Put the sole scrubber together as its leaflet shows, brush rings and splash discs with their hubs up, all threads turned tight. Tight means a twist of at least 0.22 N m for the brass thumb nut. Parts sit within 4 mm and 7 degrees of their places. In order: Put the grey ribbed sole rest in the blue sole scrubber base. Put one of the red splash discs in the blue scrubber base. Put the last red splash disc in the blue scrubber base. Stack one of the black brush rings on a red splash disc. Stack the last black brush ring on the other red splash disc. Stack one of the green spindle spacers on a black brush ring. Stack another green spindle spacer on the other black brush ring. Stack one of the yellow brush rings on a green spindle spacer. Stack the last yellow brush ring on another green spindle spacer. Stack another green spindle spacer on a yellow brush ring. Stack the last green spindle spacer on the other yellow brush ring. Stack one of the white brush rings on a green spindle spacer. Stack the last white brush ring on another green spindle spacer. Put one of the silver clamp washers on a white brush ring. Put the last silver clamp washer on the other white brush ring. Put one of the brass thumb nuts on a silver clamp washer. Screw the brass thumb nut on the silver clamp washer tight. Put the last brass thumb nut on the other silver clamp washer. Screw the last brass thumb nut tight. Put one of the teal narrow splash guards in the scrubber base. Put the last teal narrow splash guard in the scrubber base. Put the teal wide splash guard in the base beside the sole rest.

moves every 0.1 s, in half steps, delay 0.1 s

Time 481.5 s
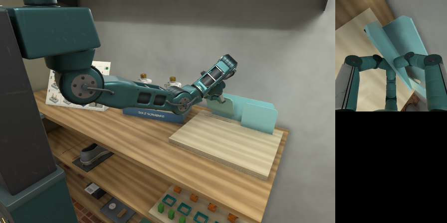C527 R566603486537579548592473472001t500494635i512507636m494503635e510585420

R473486463517518500500
R477488475512512502500
R479492493508512507500
R477494511508514513500
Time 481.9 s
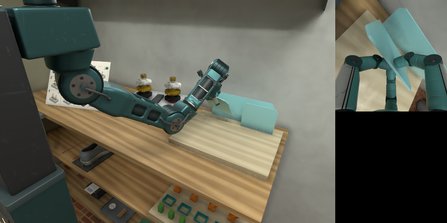C527 R561600479543574552588478458001t500494635i512507636m494503635e506595415

R472492530506518519500
R469488544505520523500
R466480547501522526500
R467474544497524527500
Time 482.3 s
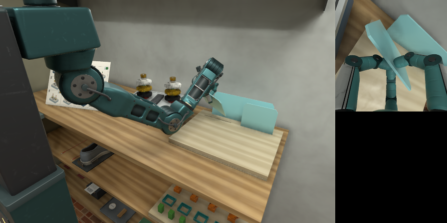C527 R555599486538578549583494445001t500494635i512507636m494503635e504593420

R470472542495524526500
R469472544497524527500
R471472545497526527500
R471474545496526524500
